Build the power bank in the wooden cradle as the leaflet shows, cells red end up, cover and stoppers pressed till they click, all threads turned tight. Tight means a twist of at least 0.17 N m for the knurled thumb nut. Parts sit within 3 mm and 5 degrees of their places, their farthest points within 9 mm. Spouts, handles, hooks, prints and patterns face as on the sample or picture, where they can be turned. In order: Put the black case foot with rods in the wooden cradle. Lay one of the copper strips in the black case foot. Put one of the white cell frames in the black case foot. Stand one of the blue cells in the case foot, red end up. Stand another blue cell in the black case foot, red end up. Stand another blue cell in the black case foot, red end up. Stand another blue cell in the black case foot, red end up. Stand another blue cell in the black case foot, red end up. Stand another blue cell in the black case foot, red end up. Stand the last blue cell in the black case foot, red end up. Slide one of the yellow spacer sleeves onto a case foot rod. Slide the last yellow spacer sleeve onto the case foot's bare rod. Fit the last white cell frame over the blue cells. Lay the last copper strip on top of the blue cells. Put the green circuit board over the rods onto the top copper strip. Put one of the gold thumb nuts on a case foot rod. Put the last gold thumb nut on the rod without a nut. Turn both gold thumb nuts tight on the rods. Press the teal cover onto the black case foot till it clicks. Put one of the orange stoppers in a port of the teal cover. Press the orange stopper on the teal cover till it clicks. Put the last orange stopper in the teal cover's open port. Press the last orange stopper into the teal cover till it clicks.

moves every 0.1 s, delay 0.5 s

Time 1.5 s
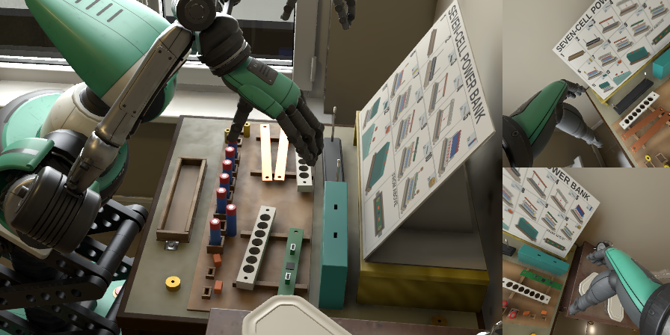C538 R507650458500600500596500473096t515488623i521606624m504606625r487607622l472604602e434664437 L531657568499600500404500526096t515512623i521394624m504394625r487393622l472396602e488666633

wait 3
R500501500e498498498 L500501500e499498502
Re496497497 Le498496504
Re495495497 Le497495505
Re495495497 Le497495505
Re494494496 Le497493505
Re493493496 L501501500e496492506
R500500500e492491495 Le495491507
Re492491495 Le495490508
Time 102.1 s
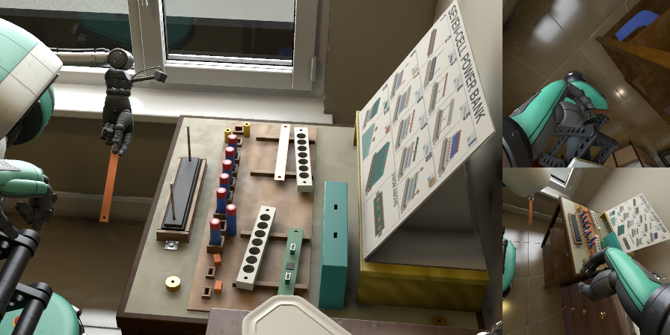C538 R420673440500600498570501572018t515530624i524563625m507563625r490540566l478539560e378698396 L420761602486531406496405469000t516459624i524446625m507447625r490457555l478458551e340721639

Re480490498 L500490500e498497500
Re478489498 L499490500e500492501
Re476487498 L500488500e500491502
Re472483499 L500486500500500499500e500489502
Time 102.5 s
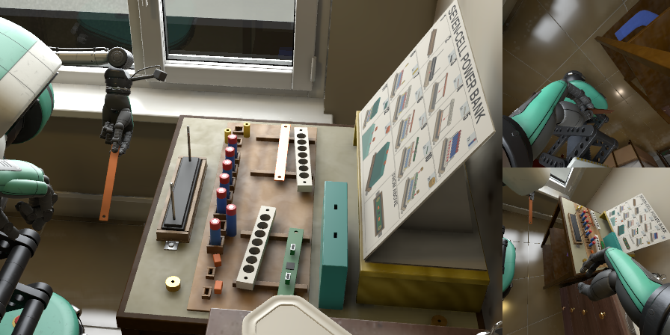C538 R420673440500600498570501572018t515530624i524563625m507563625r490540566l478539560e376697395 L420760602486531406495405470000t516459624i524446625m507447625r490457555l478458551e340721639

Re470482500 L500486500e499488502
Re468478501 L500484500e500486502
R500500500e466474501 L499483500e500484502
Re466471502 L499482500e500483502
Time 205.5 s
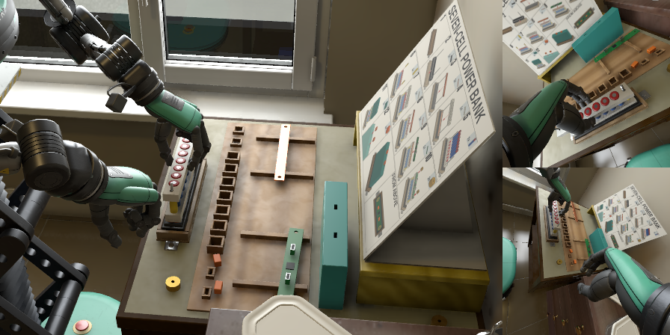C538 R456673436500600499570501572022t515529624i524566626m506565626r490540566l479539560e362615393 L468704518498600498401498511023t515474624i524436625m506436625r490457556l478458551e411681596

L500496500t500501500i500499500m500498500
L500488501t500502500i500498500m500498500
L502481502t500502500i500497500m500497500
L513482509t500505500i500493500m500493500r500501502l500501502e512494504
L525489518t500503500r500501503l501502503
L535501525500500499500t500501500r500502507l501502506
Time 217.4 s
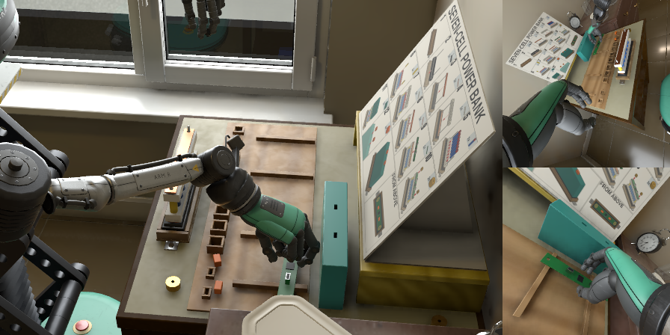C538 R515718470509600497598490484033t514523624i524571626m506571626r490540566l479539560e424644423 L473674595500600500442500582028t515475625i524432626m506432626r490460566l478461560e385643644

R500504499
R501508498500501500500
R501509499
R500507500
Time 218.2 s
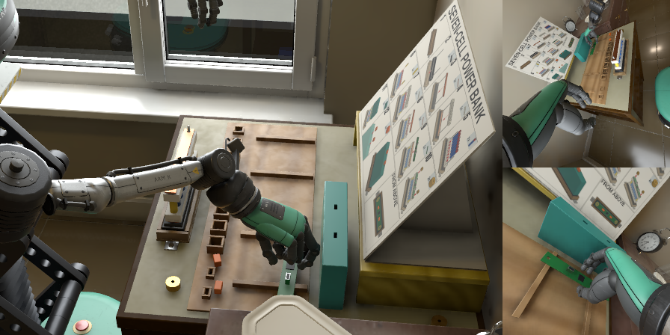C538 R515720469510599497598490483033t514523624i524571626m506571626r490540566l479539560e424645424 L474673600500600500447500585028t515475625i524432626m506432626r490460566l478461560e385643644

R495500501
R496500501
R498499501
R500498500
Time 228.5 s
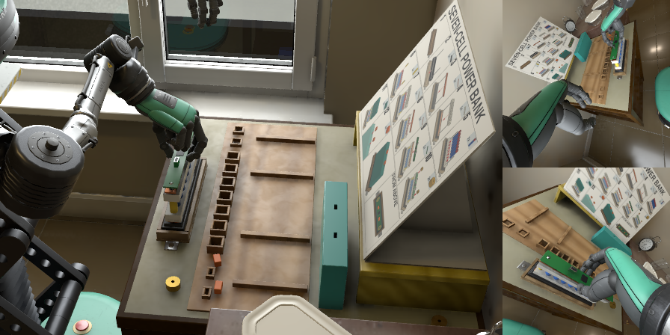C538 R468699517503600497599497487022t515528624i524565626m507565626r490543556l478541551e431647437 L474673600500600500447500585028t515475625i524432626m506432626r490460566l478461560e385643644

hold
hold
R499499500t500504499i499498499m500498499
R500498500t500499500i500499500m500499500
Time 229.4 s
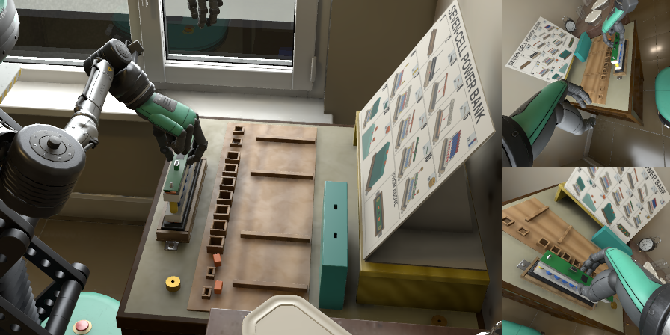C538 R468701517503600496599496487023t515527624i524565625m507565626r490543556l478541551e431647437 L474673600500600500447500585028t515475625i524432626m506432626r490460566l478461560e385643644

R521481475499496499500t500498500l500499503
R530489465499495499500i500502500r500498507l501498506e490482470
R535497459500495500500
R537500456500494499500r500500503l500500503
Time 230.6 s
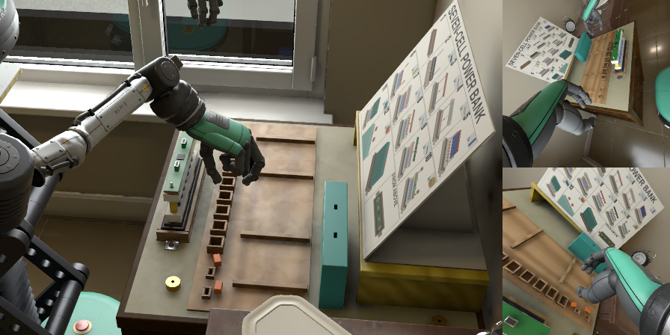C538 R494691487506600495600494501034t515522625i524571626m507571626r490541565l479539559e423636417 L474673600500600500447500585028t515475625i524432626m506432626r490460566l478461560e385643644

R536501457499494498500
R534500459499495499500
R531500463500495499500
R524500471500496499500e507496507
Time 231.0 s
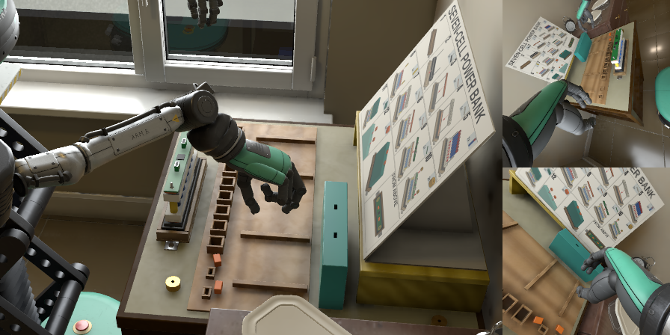C538 R511692467507600496599493511033t515523625i524571626m507571626r490540566l479539559e419632412 L474673600500600500447500585028t515475625i524432626m506432626r490460566l478461560e385643644

R516500480 L500500500
R508499490499499499500
hold
R500500500
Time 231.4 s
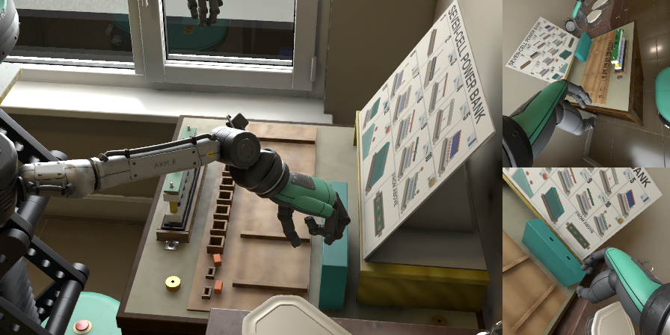C538 R524692452509600496598492517033t515523625i524571626m507571626r490540566l479539559e420631413 L474673600500600500447500585028t515475625i524432626m506432626r490460566l478461560e385643644

hold
hold
L500499500
hold
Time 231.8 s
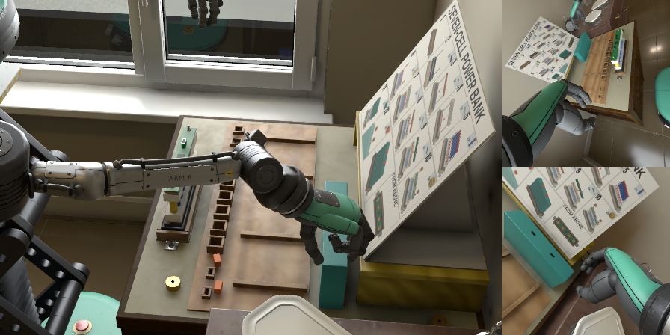C538 R530692444510599496597491521033t515523625i524571626m507571626r490540566l479539559e423630416 L474673600500600500447500585028t515475625i524432626m506432626r490460566l478461560e385643644

R500499500e499503498 Le501501501
Re499505497 Le502504501
Re499506496 Le503507501
R500497500e499505496 Le503508500
Re500506496 Le504509500
Re500507496 Le504510501
R500499500e500510495 Le505512501
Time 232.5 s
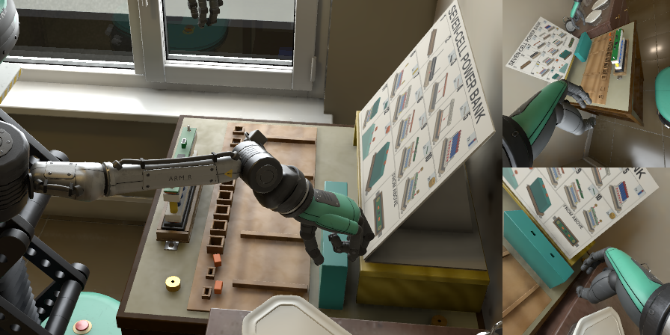C538 R530692445510599496597491521033t515523625i524571626m507571626r490540566l479539559e423631416 L474672600500600500447500585028t515475625i524432626m506432626r490460566l478461560e386643644

Re500510495 L500498500e505513501
Re500511495 Le506514500
Re500512494 Le507515501
R499499500e500513494 Le507516501
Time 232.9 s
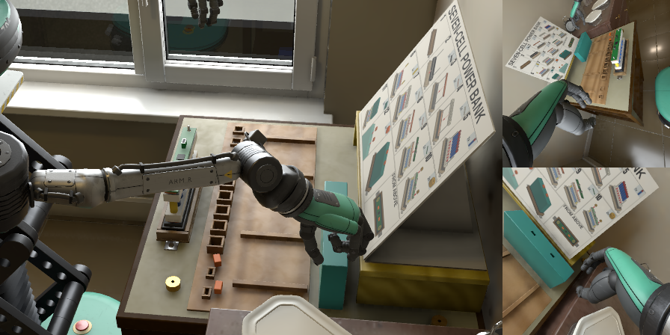C538 R530692445510599496597491521033t515523625i524571626m507571626r490540566l479539559e423633414 L474673600500600500447500585028t515475625i524432626m506432626r490460566l478461560e386647644

Re501514494 Le508517501
Re501514494 Le509516501
Re502516494 L499499501e509517501
R500498500e502516494 Le510517501
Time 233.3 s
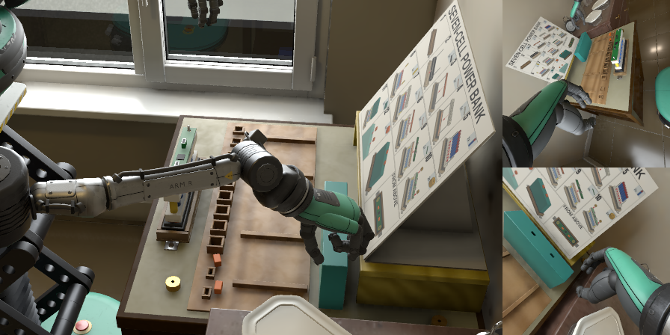C538 R531692445510599496597491521033t515523625i524571626m507571626r490540566l479539559e423638412 L474672600500600500447500585028t515475625i524432626m506432626r490460566l478461560e388652644

R500498500e502516494 Le511517501
Re503517494 Le512517501
Re503518495 Le512516501
Re503518495 Le512515501
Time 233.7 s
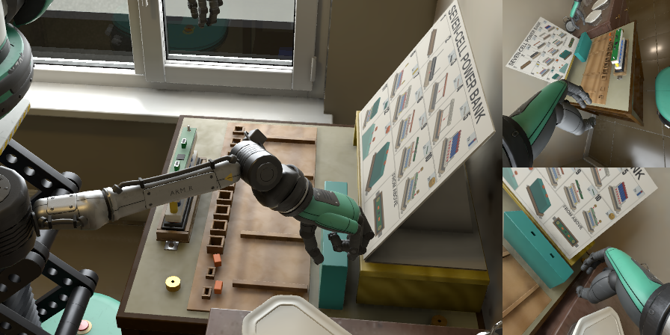C538 R530692445510599495597491521033t515523625i524571626m507571626r490540566l479539559e424644410 L474672600500600500447500585028t515475625i524432626m506432626r490460566l478461560e392659645

Re504518495 Le512515501
Re504519495 Le513516501
Re505520496 Le514516501
R500499500e505519496 L500500500e514515501
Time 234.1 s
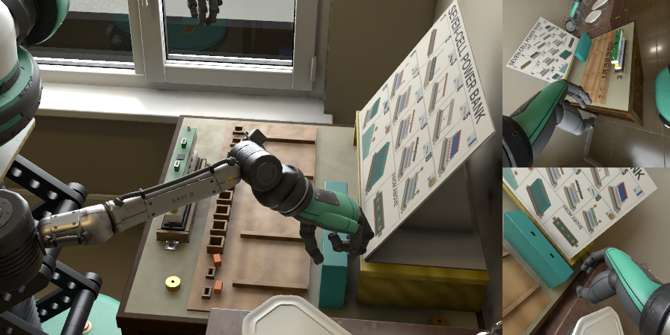C538 R530692444510599495597491521033t515523625i524571626m507571626r490540566l479539559e425651407 L474672600500600500447500585028t515475625i524432626m506432626r490460566l478461560e396667645

Re506520496 Le514514501
R499499500e507521497 L499500500e514514500
Re507519497 Le514513500
Re507519497 Le514512500
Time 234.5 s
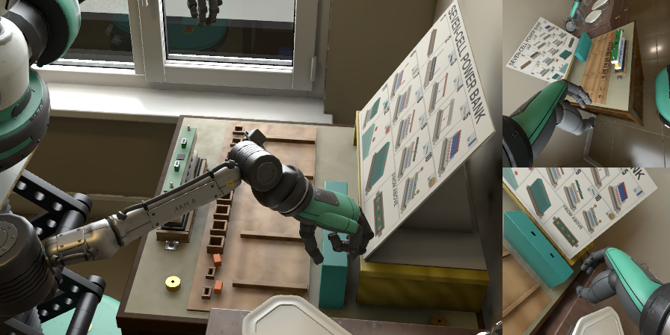C538 R530692445510599496597491521033t515523625i524571626m507571626r490540566l479539559e427659405 L474672600500600500447500585028t515475625i524432626m506432626r490460566l478461560e401674646

Re509521498 Le515513500
R500500500e509521498 L500500500e516513499
Re509519499 Le514511499
Re508517499 Le512509499
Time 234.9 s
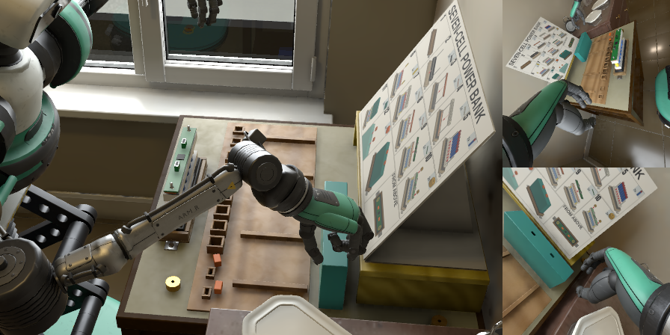C538 R530692445510599496597491521033t515523625i524571626m507571626r490540566l479539559e429667404 L474672600500600500447500585028t515475625i524432626m506432626r490460566l478461560e407680646

Re507514500 L499500500e511507499
R500501500e507514500 L500502500e510508499
R500501500e506512500 Le509506499
Re506512500 L500502500e508506499
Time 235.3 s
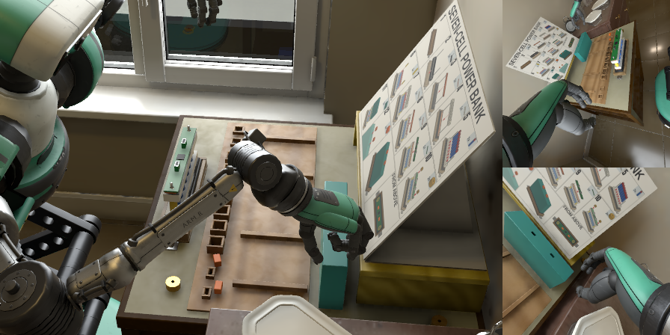C538 R530692445510599496597491521033t515523625i524571626m507571626r490540566l479539559e433676403 L474672600500600500447500585028t515475625i524432626m506432626r490460566l478461560e413686646

R500501500e505509500 Le507504499
Re505508500 L500501500e506504499
R500501500 Le505503499
hold
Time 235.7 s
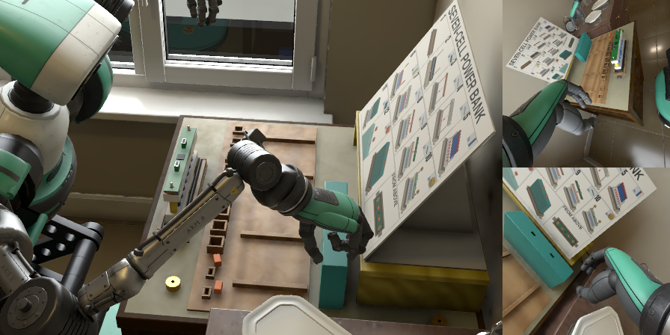C538 R530691445510599496597491521033t515523625i524571626m507571626r490540566l479539559e436682403 L474672600500600500447500585028t515475625i524432626m506432626r490460566l478461560e418689645

R500501500 L500501500
L499501500
hold
hold
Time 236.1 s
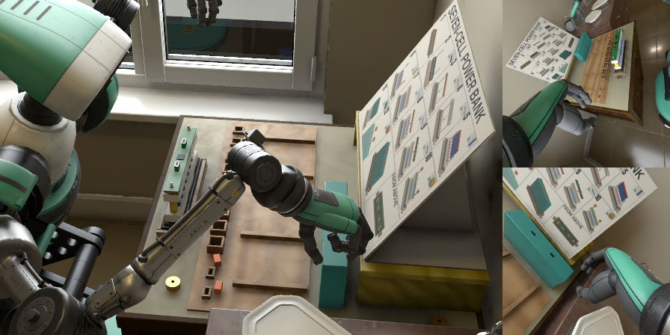C538 R530692445510599496597491521033t515523625i524571626m507571626r490540566l479539559e439687403 L474672600500600500447500585028t515475625i524432626m506432626r490460566l478461560e421692645

hold
hold
R509504499
R520509498
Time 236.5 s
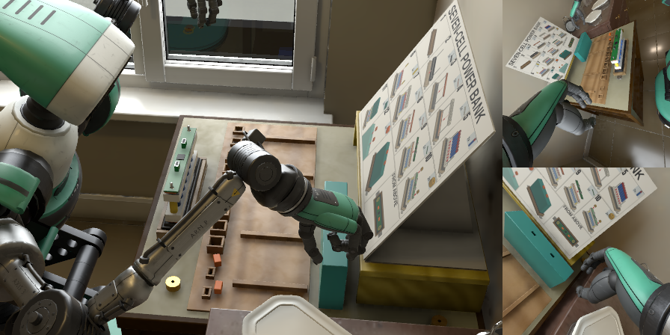C538 R530692445510599496597491521033t515523625i524571626m507571626r490540566l479539559e439687403 L474672600500600500447500585028t515475625i524432626m506432626r490460566l478461560e421692645

R532515497
R539517497
R544519496
R546520496
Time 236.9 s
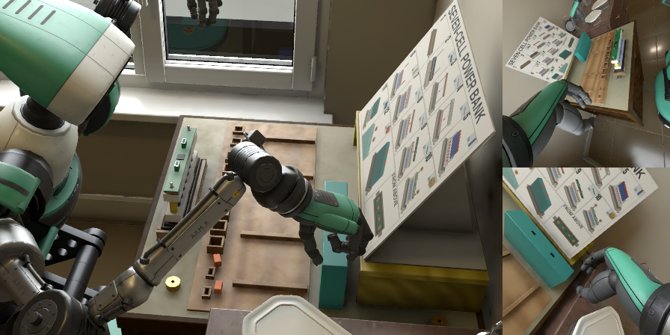C538 R530692445510599496597491521033t515523625i524571626m507571626r490540566l479539559e439687403 L474673600500600500447500585028t515475625i524432626m506432626r490460566l478461560e421692645

R547521495
R547520495
R544519496
R538517497
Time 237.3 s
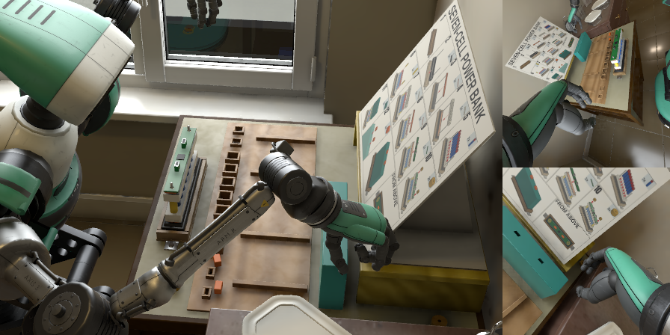C538 R542697443510599496597491521033t515523625i524571626m507571626r490540566l479539559e446688408 L474673600500600500447500585028t515475625i524432626m506432626r490460566l478461560e421692645

R526516498
R514514498
R505508498
R502503500
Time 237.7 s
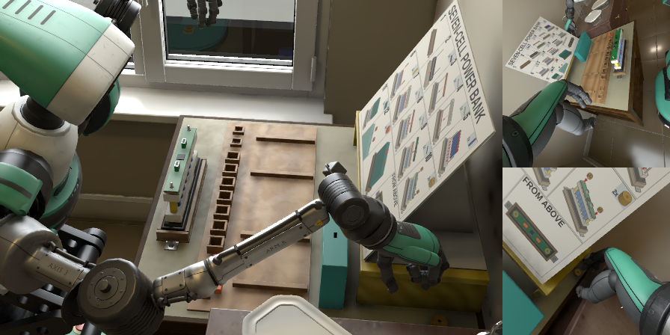C538 R562705442509599496597492521033t515523625i524571626m507571626r490540566l479539559e457689421 L474673600500600500447500585028t515475625i524432626m506432626r490460566l478461560e421692645

hold
hold
R499501500500506500500
R499504499501512500500
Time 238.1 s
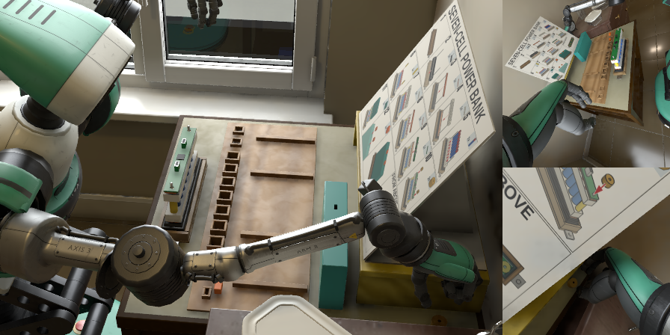C538 R573712441510599496597491521033t515523625i524571626m507571626r490540566l479539559e465688435 L474673600500600500447500585028t515475625i524432626m506432626r490460566l478461560e421692645

R499511499501510500500 L500500500501500500500
R500518499e497508490
R500520500
R500519500
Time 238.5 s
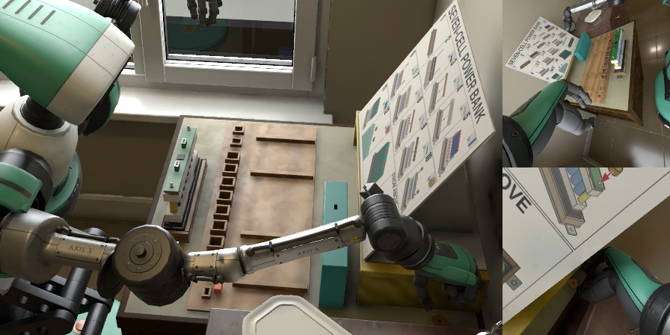C538 R574713441510599495597491521033t515523625i524570626m507571626r490540566l479539559e465688435 L474673600500600500447500585028t515475625i524432626m506432626r490460566l478461560e421692645

R500512500 L499498500
R499508500
R499505500
R500503500
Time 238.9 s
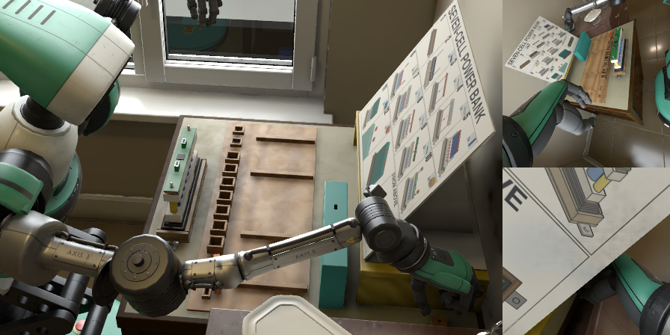C538 R574717440510599495599491509033t515523625i524571626m507571626r490540566l479539559e464691432 L474673600500600501447499585028t515475625i524432626m506432626r490460566l478461560e422692645

hold
hold
R501502499499500504500t500505500i500494500m499494500
R502503499498501507500
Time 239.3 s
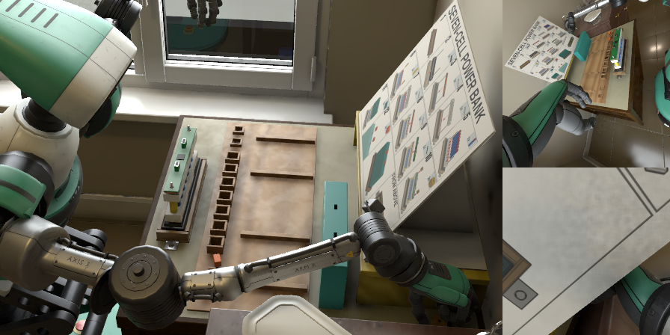C538 R574724440510599495599491509033t515523625i524571626m507571626r490540566l479539559e463694430 L474673600500600501447499585028t515475625i524432626m506432626r490460566l478461560e422692645

Rt500505500i500494500m500494500
Rt500506500i500494500m500494500
R500501499500500500500t501506500i500494500m500494500
Rt501506500i500494500m500494500
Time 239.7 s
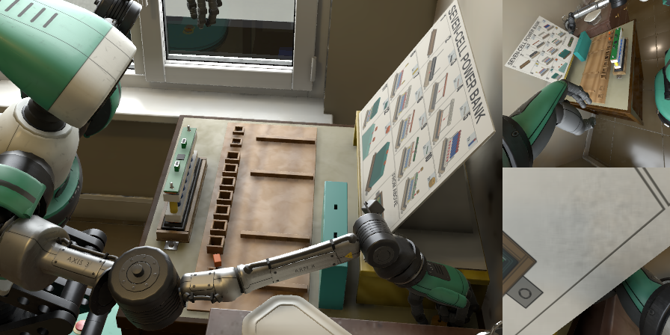C538 R574724440510599495599491509033t515523624i524571626m507571626r490540566l479539559e463694430 L474673600500600501447499585028t515475625i524432626m506432626r490460566l478461560e422692645

Rt500502499i499498499m500498499
Rt501508498i499496499m500497498
Rt501513496i498494498m500495497r500500497l500500498
R500500500t502518495i499493498m500493497
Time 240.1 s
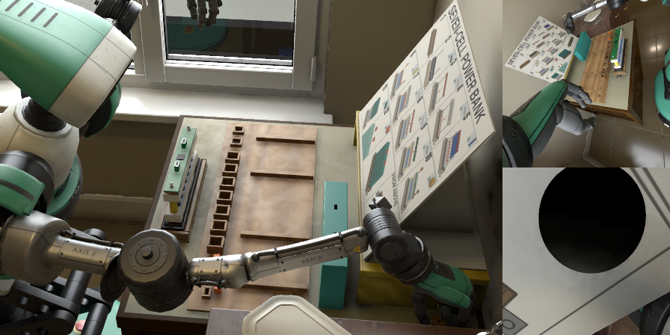C538 R574724440503600493600497508021t515527625i524563626m506563626r490540566l479539559e466692436 L474673600500600501447499585028t515475625i524432626m506432626r490460566l478461560e422692645

R500499500i499493497r500500497l501500497
R501498500i499492497r500500497
R500497500m499493497r500500497l501501498
R500495501t501515496r500500497l500501498
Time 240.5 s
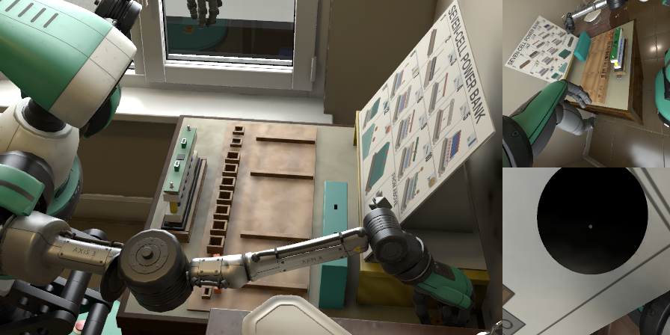C538 R574724440503600493600497508018t515528625i524561626m506561625r490540566l479539559e466692436 L474673600500600501447499585028t515475625i524432626m506432626r490460566l478461560e422692645

R499494500
R500495500r500501497l500500498
hold
Rl500501498
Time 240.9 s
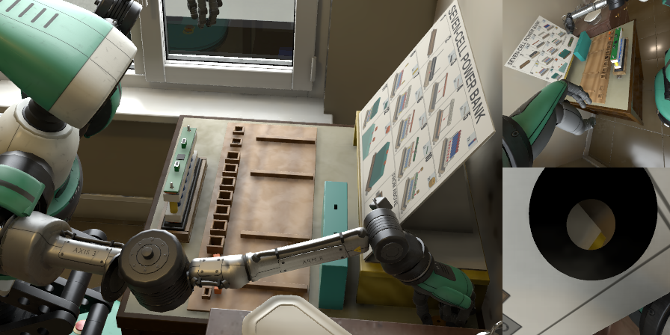C538 R574724440503600493600497508016t515529624i524560625m507561625r490540562l479540556e466692436 L474673600500600501447499585028t515475625i524432626m506432626r490460566l478461560e422692645

Rr500501498l500501498
R499498500
R499490500
R498479500r499501499
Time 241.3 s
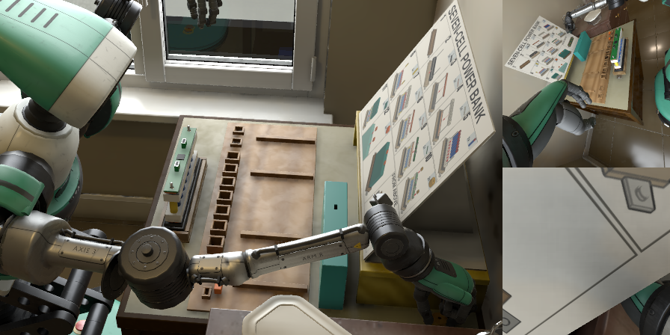C538 R574722440503600493600497508016t515529624i524560625m506561625r490540559l479540554e466691436 L474673600500600501447499585028t515475625i524432626m506432626r490460566l478461560e422692645

R495469501
R490465501
R480467501500498499500
R470472502500497498500
R460477502501496498500e473500452
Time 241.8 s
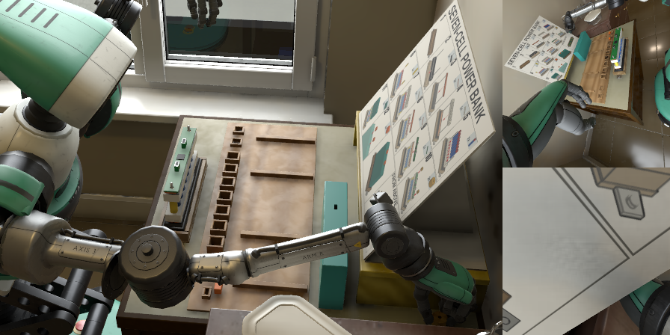C538 R574721440503600493600497508016t515529624i524560625m506561625r491541557l478541551e466690437 L474673600500600501447499585028t515475625i524432626m506432626r490460566l478461560e422692645

R454480504501496498500
R450482505501496499500
R450483505501495499500
R453484505501495499500
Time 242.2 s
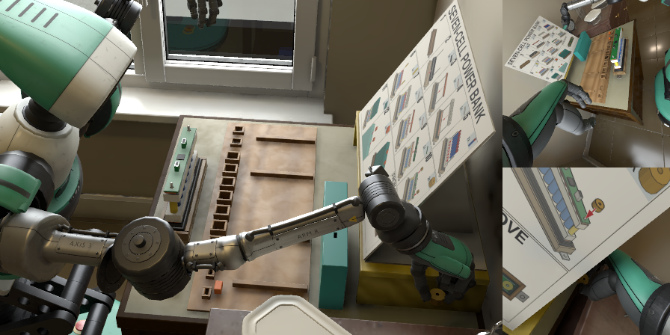C538 R570708441504600493600497509016t515529624i524560625m506561625r490542556l478541551e464685433 L474673601500600501447499585028t515475625i524432626m506432626r490460566l478461560e422692645

R457485504501496499500
R465489503501497499500
R475492502
R487496502
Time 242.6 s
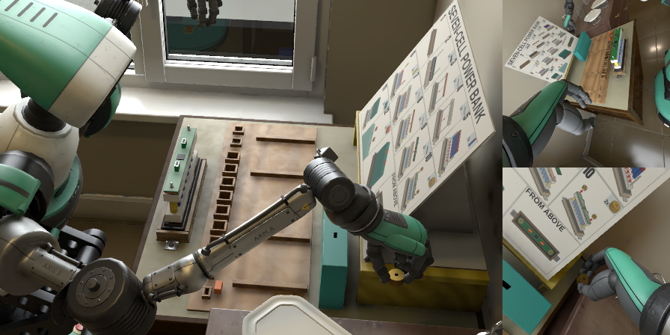C538 R552699442508600494599493514016t515529624i524560625m506561625r490542556l478541551e452686414 L474673600500600501447499585028t515475625i524432626m506432626r490460566l478461560e422692645

R496498501500499501500
hold
hold
R499500500
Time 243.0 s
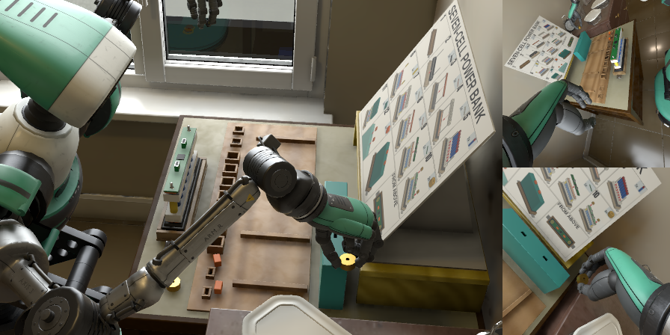C538 R534693444511599495597490520016t515529624i524560625m506561625r490542556l478541551e441688404 L474673600500600501447499585028t515475625i524432626m506432626r490460566l478461560e422692645

Re498498499 L500500500
R500501500
Re497495500 L500501500e497498501
Le495497501
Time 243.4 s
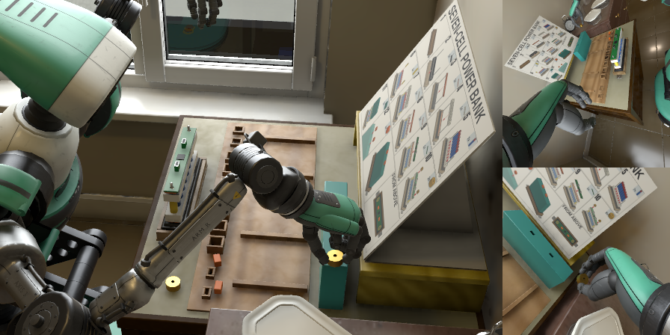C538 R531692444511599496597490521016t515529624i524560625m506561625r490542556l478541551e439688403 L474673600500600501447499585028t515475625i524432626m506432626r490460566l478461560e422692645

Re494492499
Re495493499 Le494496501
R501502500e494491500 Le492495501
Re493489500 Le491493501
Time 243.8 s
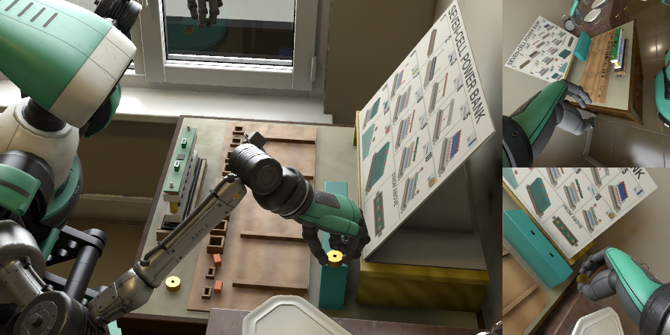C538 R531693444511599496597490521016t515529624i524560625m506561625r490542556l478541551e439687403 L474673600500600501447499585028t515475625i524432626m506432626r490460566l478461560e421692645

Re493487500 Le490493501
Re492487500 L500501500e490493501
Re492486500 Le489492501
Re492484501 Le488490501
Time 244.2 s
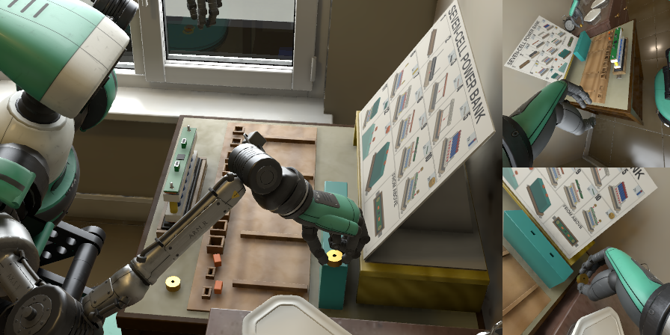C538 R531692444511599496597490521016t515529624i524560625m506561625r490542556l478541551e437684403 L474673600500600501447499585028t515475625i524432626m506432626r490460566l478461560e420691645

Re492483501 Le487490501
Re492482501 Le487489500
Re493483502 Le488490500
Re493483502 Le487489500
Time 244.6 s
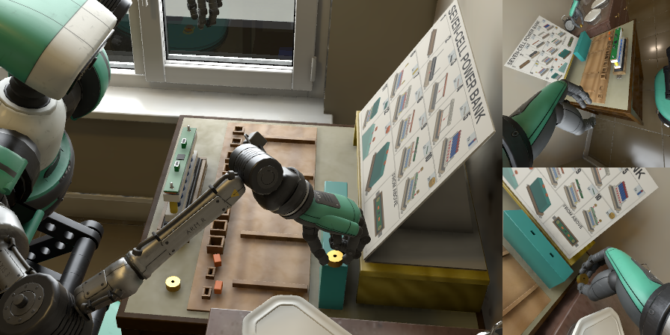C538 R531693444511599496597491521016t515529624i524560625m506561625r490542556l478541551e434679403 L474673600499600501447499585028t515475625i524432626m506432626r490460566l478461560e416688646

Re493483503 Le487488500
R500501500e493482503 Le487487499
Re493480503 Le486485499
Re494481504 Le487486499
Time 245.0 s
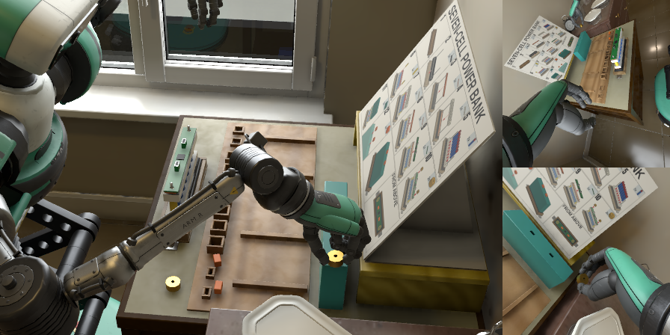C538 R531693444511599496597491521016t515530624i524560625m506561625r490542556l478541551e431672403 L474673600499600501447499585028t515475625i524432626m506432626r490460566l478461560e410683646

Re495482504 Le487485499
Re495482504 Le488485499
Re495483504 L500500500e488485499
R500499500e496482504 Le489484499
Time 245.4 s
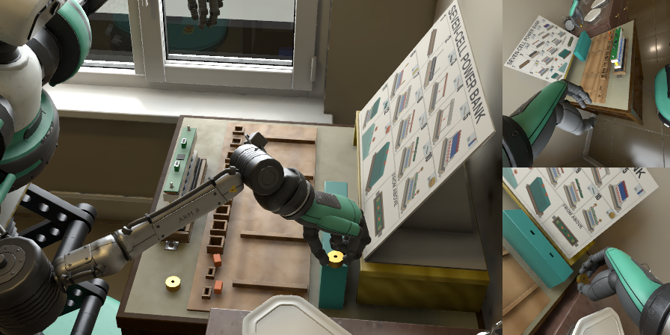C538 R531692444511599496597490521016t515530624i524560625m506561625r490542556l478541551e428664404 L474673600499600501447499585028t515475625i524432626m506432626r490460566l478461560e405678646

Re496483504 Le489484499
Re497485505 Le490485499
Re497484505 Le490484499
Re497484505 L500499500e491484499
